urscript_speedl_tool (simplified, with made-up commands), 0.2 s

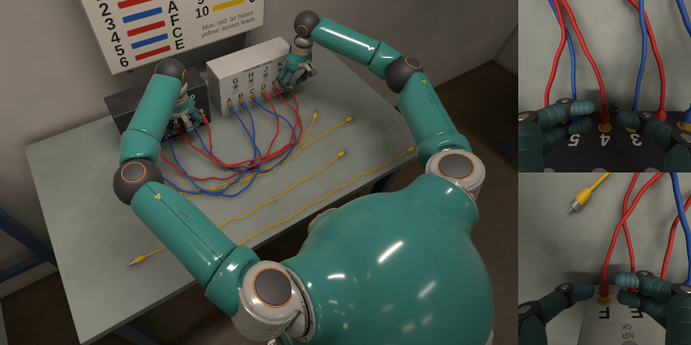R 139 775 879, -4 100 6, -84 0 -55, 22, tips 0 -19 129, 12 18 131, -12 21 131. L -208 775 667, -6 99 9, -88 -1 -47, 24, tips 0 21 129, 12 -18 131, -12 -21 130. Base. Camera 850, 2 83 56, 100 -3 0

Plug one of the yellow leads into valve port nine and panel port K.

right: speedl(in_tool([0.161, -0.020, -0.061, 0.05, 0.02, 0.61]), a=5)
right: rq_move(212)
right: set_thumb([0.000, 0.000, 0.000])
right: set_index([0.000, 0.000, 0.000])
right: set_middle([0.000, 0.000, 0.000])
left: speedl(in_tool([0.122, 0.000, -0.052, -0.07, 0.02, -0.61]), a=5)
left: rq_move(212)
left: set_thumb([0.000, 0.000, 0.000])
left: set_index([0.000, 0.000, 0.000])
left: set_middle([0.000, 0.000, 0.000])
set_base([-0.002, 0.000, 0.00])
